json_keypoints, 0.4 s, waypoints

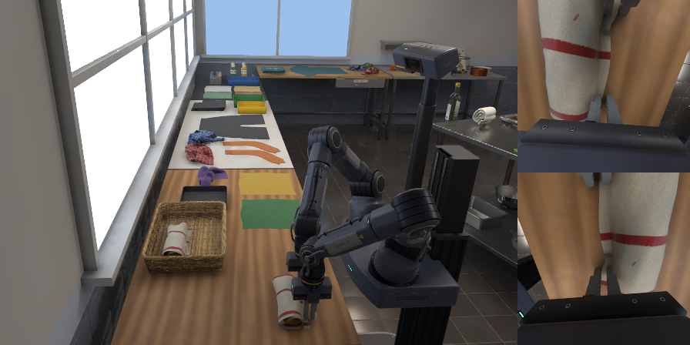R 364 154 17, 0 -1 -100, 100 0 0, 10. L 369 294 20, 0 0 -100, -100 0 0, 10. Base. Camera 613 1289 905, -8 -92 -39, -100 7 2
{"right": {"points": [364.2, 155.2, 137.1, 349.5, 154.5, 17.1, 379.2, 154.4, 17.1]}, "left": {"points": [369.1, 294.1, 139.9, 354.1, 294.1, 19.9, 383.7, 294.1, 19.9]}, "base": [0.0, 0.0, 0.000]}

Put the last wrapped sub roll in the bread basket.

{"right": {"points": [351.6, 155.7, 139.5, 336.9, 155.2, 19.5, 366.7, 155.1, 19.5]}, "left": {"points": [356.0, 293.9, 141.8, 340.8, 294.1, 21.9, 370.6, 294.1, 21.8]}}
